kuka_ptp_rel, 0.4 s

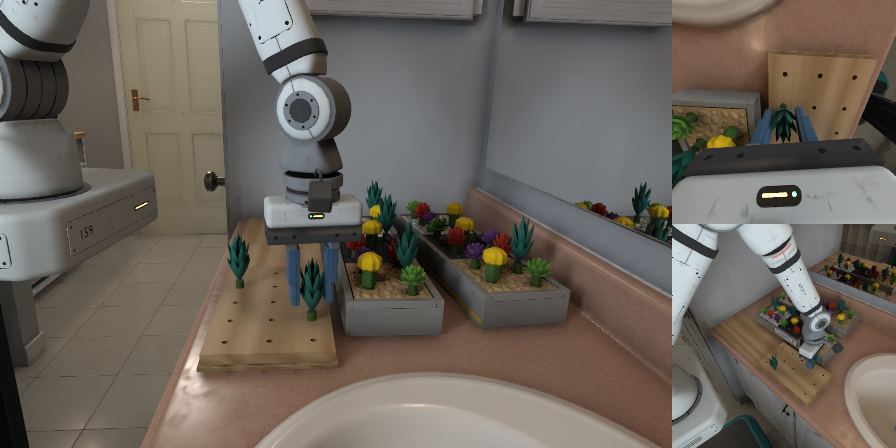R joints 13 37 119 0 24 58, 502 -104 55, 0 0 -100, -95 -31 0, 31. Torso joints 554. Base. Camera 577 -630 302, -8 96 -28, 100 9 2

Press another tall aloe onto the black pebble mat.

PTP_REL {A1 -0.09, A2 -6.36, A3 -0.03, A4 -0.04, A5 6.40, A6 0.12}
GRIP(0.0)
